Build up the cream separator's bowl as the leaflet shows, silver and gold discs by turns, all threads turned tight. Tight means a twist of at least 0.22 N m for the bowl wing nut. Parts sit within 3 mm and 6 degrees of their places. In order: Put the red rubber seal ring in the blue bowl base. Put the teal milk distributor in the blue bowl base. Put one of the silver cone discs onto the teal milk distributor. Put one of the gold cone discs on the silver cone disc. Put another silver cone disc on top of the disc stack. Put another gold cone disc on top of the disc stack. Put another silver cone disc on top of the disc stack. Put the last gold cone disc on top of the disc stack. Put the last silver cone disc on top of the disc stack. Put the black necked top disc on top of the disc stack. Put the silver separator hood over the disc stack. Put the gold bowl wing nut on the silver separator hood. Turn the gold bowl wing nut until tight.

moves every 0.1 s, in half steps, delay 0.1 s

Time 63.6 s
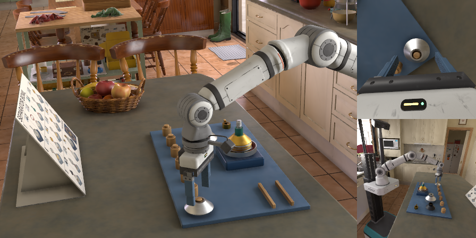C522 R504672542500600500458500409088e585587579

R500522500
R500540500
R500546500
R500538500
R500522500
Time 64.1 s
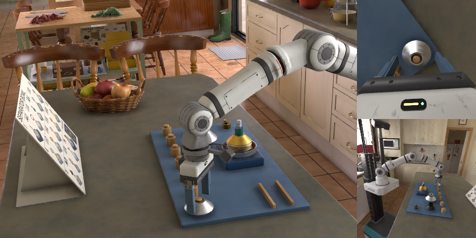C522 R504679541500600500458500409088e583591579

R500508500
hold
R501498502500500500460
R500498500500500500460
R500498500500500500460
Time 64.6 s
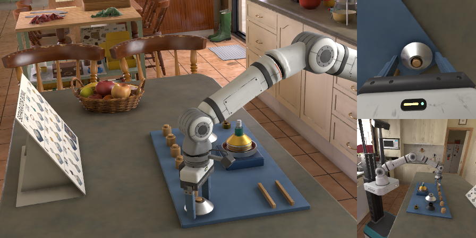C522 R504681542500600500458500409079e583591579

R502500499500500500460
R502500499500500500490
R500500500500500500490
R500496500500500500490
R501478502
R504454509
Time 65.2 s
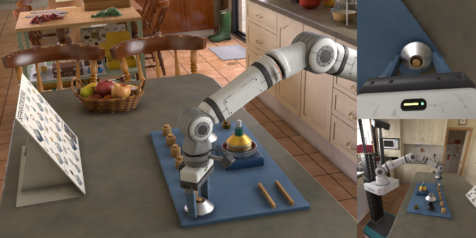C522 R504681542500600500458500409074e583590579

R517438534
R530436561
R541444583
R546454594
R545460598
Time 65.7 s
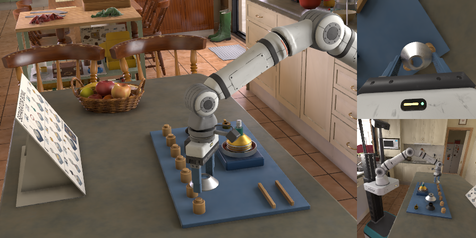C522 R510667555500600500458500409074e592571589

R545460598
R547462597
R546462595
R546462595
R545462598
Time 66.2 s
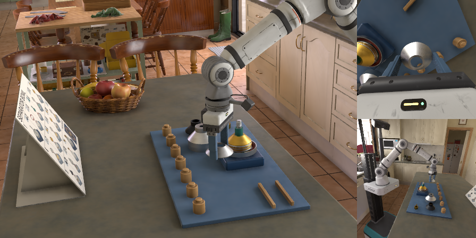C522 R523657580500600500458500409074e605555603

R545462598
R545462598
R546464595
R544472590
R532496567
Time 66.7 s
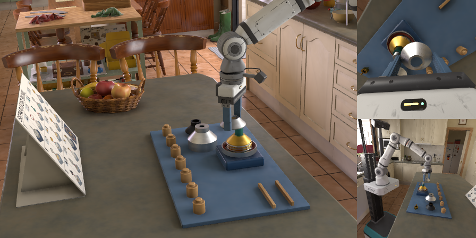C522 R535647605500600499458499409074e618545614

R516518539
R504520516
hold
hold
hold
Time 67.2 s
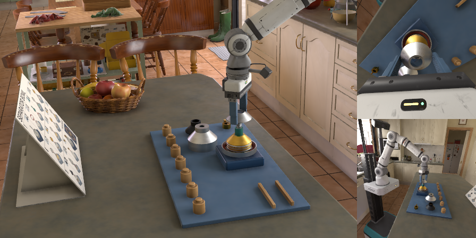C522 R538649613500600500458500409074e619545616

R498522501
R498544501
R498556501
R500552500
R503538501
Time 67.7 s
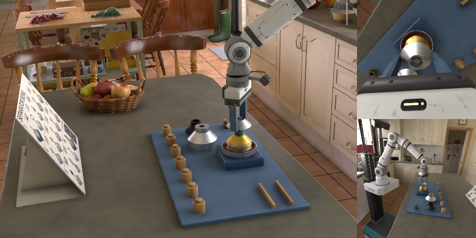C522 R538658613501600500458500409074e614548616

R501524502
R500510500
hold
hold
hold
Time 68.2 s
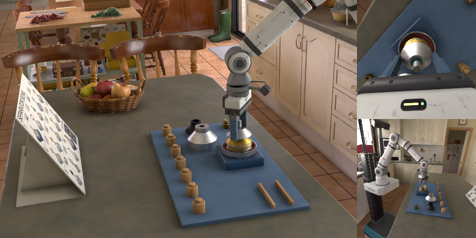C522 R538663613500600500458500409074e613548616

R500510500
R499518498
R499520498
R500516500500500500514
hold
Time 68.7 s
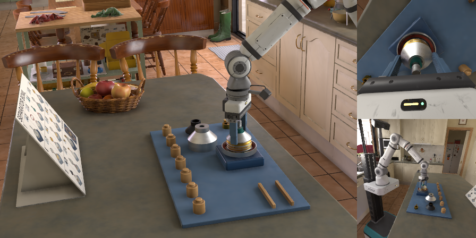C522 R538666612501600500458500409076e611550615

R500502500
R500500500
hold
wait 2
R498480501
R496458506500500500462
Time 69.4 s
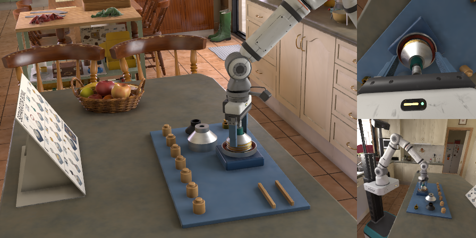C522 R538667613501600500458500409088e611550616

R487438525
R473436548
R458454570
R450478584
R446500590
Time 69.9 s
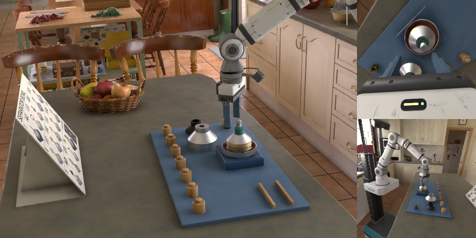C522 R531653624500600500458500409063e611549621

R447510591
R447516591
R448518589
R448522589
R448524589
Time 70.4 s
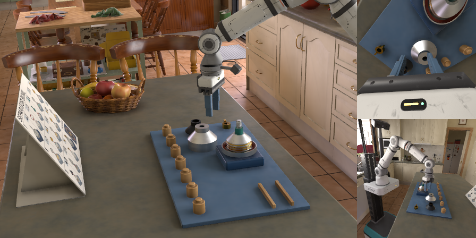C522 R518657647501600499458500409050e599560632

R449528586
R454532578
R469536554
R482534529
R493520509
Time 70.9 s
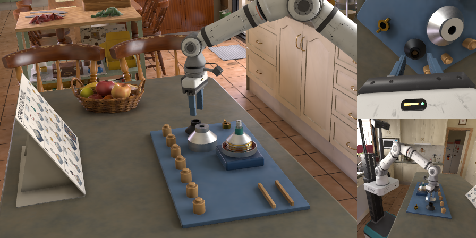C522 R507665666501600499458500409050e589572641

hold
hold
hold
hold
hold
R502516499
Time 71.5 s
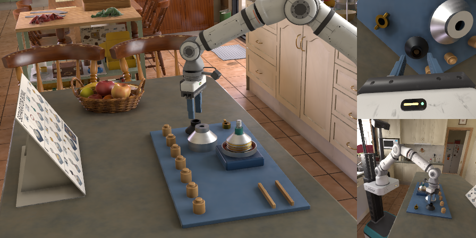C522 R506666666500600500458500409050e588573641

R502534499
R500542500
R500536500
R502522499
hold
